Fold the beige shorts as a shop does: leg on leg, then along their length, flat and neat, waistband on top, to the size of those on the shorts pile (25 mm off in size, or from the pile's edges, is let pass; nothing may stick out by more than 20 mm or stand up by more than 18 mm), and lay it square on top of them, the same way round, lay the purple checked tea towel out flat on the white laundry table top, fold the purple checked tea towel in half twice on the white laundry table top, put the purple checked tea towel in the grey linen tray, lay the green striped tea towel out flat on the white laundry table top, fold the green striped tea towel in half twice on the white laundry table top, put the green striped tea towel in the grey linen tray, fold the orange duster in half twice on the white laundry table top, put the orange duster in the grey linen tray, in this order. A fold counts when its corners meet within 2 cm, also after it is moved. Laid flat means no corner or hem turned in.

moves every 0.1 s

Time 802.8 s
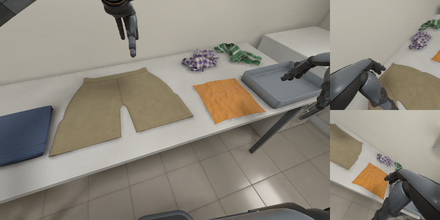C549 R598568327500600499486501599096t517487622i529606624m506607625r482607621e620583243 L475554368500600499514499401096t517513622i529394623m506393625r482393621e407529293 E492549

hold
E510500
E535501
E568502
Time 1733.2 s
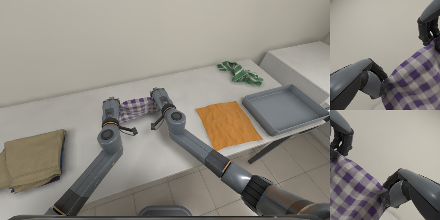C552 R487635375473571565473429565000t518544621i525560625m506559624r487554621e569618265 L444634362485571569516571431000t518457621i525441624m506440624r487445621e416619232 E500552

R505506485 L505506485
R504506485 L505506485
R505507486 L505507485
R505508486 L505508485
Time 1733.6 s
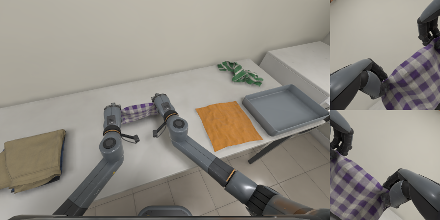C552 R489638369473571565473429565000t518544621i525560625m506559624r487554621e571620259 L446637355485571569516571431000t518457621i525441624m506440624r487445621e416618226 E500552

R504508486 L505508486
R504508486 L504508486
R505509486e507501489 L504508487
R505509487 L504509487500501500500
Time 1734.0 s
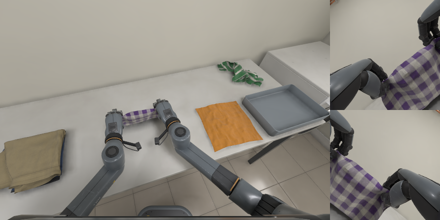C552 R491642362473571565473429565000t518544621i525560625m506559624r487554621e573621253 L448641349485571569516571431000t518457621i525441624m506440624r487445621e416617221 E500552

R504509488 L505510487
R504510488 L504510487
R504511487 L504510488
R504511488 L504511488
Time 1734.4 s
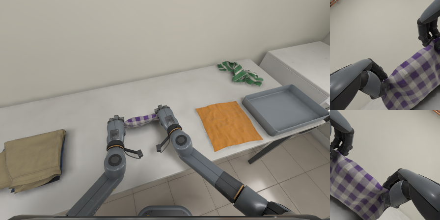C552 R493646357473571565473429565000t518544621i525560625m506559624r487554621e575621249 L450645343485571569516571431000t518457621i525441624m506440624r487445621e416616218 E500552

R504511488 L504512488
R504512488 L504511488
R504512488 L504511488
R504511488 L504511488
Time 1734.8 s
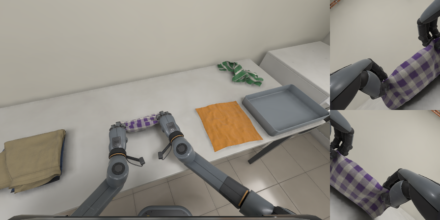C552 R494652351473571565473429565000t518544621i525560625m506559624r487554621e579620246 L452650338485571569516571431000t518457621i525441624m506440624r487445621e415615215 E500552

R504511488 L504511488
R503511489 L503511489
R504512489 L503512489
R504512489 L504512488
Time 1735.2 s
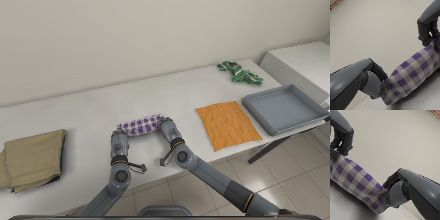C552 R496656346473571565473429565000t518544621i525560625m506559624r487554621e582619244 L453655333485571569516571431000t518457621i525441624m506440624r487445621e415614213 E500552

R504512488 L504512488
R504512488 L504511488
R504511489 L504510489
R504511488 L504511488
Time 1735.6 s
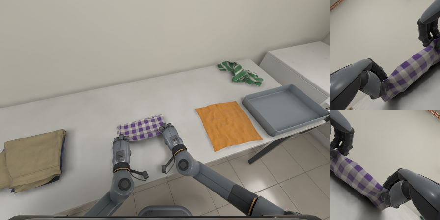C552 R498662341473571565473429565000t518544621i525560625m506559624r487554621e585618243 L455660328485571569516571431000t518457621i525441624m506440624r487445621e415614211 E500552

R504510488 L504511488
R504510488 L504510488
R504510488 L504510487
R504509489 L504509488
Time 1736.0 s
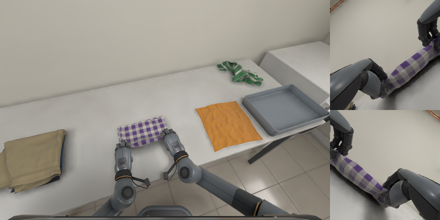C552 R499666336473571565473429565000t518544621i525560625m506559624r487554621e587617242 L457665322485571569516571431000t518457621i525441624m506440624r487445621e415613210 E500552

R503508489 L503507490
R502506492 L502506493
R502504495 L502504495
hold
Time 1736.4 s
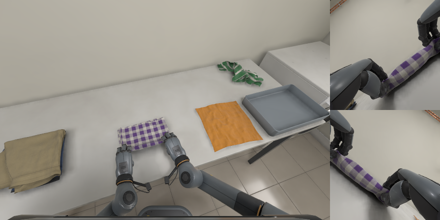C552 R500668333473571565473429565000t518544621i525560625m506559624r487554621e588617241 L458667319485571569516571431000t518457621i525441624m506440624r487445621e415613209 E500552

R500500499 L500500499
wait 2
Ri499483494 Lt502482492i499513495m500507497
Rt502514494i499486495m500494497 Lt502487495i499511497m500506498
Rt500500499i500494498m500499499r500504500 Lt501489496i499509497m500505498
Rt499489502i500501500m500503500r499508500 Lt501494498i499506498m500503499r500498500
R500499500t499487502i500502500 L500499500t500503500i500500499m500500499r500495500
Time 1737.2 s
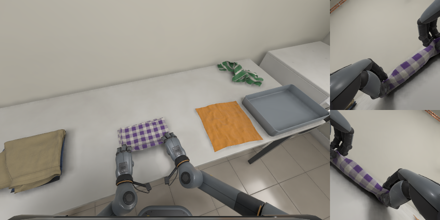C552 R500668333473571565473429565001t517541622i525559624m506559624r486558621e588617241 L457667319485571569516571431001t517458622i525442624m506441624r487445621e415613209 E500552

Rt500487502i500504500m500504500 Lt499510502i500496500m500497500r499493500
Rt500494501m500502500 Lt499511502r499494500
Rt500499500i500501500 Li500496501
Rt500498500i500503500m500503500r500503500 Li500497500m500498500r500497500
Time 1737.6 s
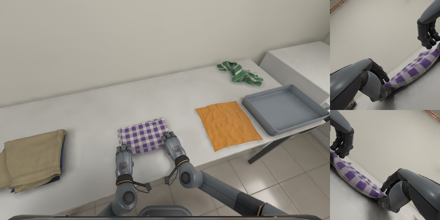C552 R500668333473571565473429565016t517530624i525563624m506563624r486562621e588617241 L457667319485571569516571431014t517468624i525438624m506438624r486438621e415613209 E500552

R500500499i500503500r500504500 Lt500504500i500496500m500496500r500496500
L500499499
hold
R500499500t500497500i500502500m500502500r500502500 Lt500502500i500498500m500498500r500498500
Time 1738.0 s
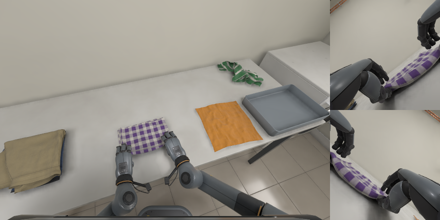C552 R500668332473571565473429565020t517528623i525565624m506566624r486566621e588617240 L457667319485571569516571431020t516472624i525435624m506435624r486435621e415613209 E500552

Lt500502500i500498500m500498500r500498500
Rt500498500 Lr500498500
hold
hold
R503500493i500501500r500501500 L502500493
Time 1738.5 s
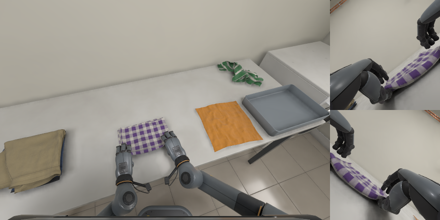C552 R500668332473571565473429565024t517526623i525567624m506567624r486567621e588617240 L457667319485571569516571431025t516474624i525433625m506432624r486432621e415613209 E500552

R506499485t500499500m500501500 L504499486t500501500i500499500m500499500r500499500
R508498480i500501500 L506498480
R509496479t500498500i500502500m500503500r500502500 L506496478t500503500i500498500m500498500r500498500
R509492486499498500500t500498500 L504492482496500500500i500498500r500498500
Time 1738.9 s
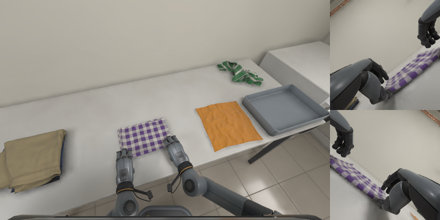C552 R504667325473571565473429565026t517525623i525568624m506569624r485569621e593615235 L459666311485571569516571431027t516475624i525432625m506431624r485431621e414610204 E500552

R509488495497497499500t500497500i500503500m500503500r500503500 L501487488490500498500t501503500i500497500m500498500r500497500
R512481501496496498500t500497500i500503500 L500479491487500497500t501503500m500497500
R514476503495495498500t500497500i500503500m500502500r500503500 L499474493486500497500i500498500r500498500
R515476504496496498500 L498477496487500498500t500502500i500498500m500498500r500498500
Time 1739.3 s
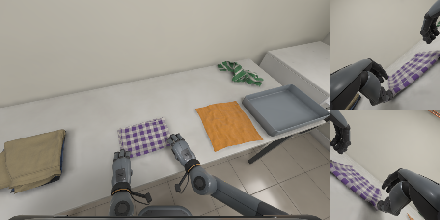C552 R509659324471575559467434567033t517522623i526572624m506571624r485572621e600609232 L460658306488583555518556419033t517478624i526429625m506428624r485428621e416604194 E500552

R515479505497497498500 L496484498489500498500
R514481508498497499500m500501500 L495488500490500498500m500499500
R513483511498497499500t500499500i500501500 L495491501491500498500t500501500i500499500r500499500
R513485513498498499500 L494492501492499499500
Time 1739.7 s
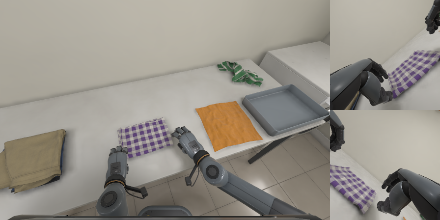C552 R515651327470578555462438568035t517521623i526573624m506573624r485573621e606604231 L458652305491591541519542412035t517479624i526427625m506427624r485427621e419603190 E500552

R513486515499498499500t500499500m500501500r500501500 L494493500493499499500t500501500m500499500
R513486517499498499500 L494493501493500498500
R514487520498499499500t500499500 L493494502492500498500t500501500
R513489523498499499500 L492495504492500499500
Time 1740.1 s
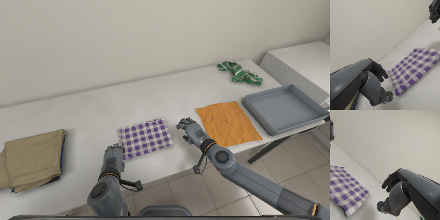C552 R521645334469580552459440569037t517520623i526573624m506574624r485574621e610600236 L455649305493595531521531407037t517480624i526427625m506426624r485426621e419603191 E500552

R512489524499498499500 L492496504492500499500
R512491523499498499500 L493497504493500498500
R511493521499499499500i500501500m500501500 L494498504494500499500i500499500r500499500
R508496516 L495499504496500499500
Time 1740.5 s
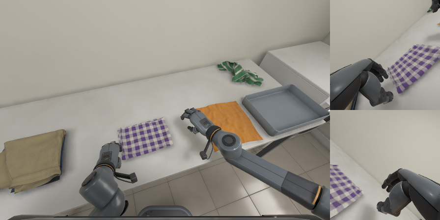C552 R526641344469582549457442569037t516520623i526573624m506574624r485574621e613596244 L452648307495598520521521404037t517480624i526427625m506426624r485426621e417605194 E500552

R505497512499499500500 L496500503497500499500
R502498506
L499499500
hold
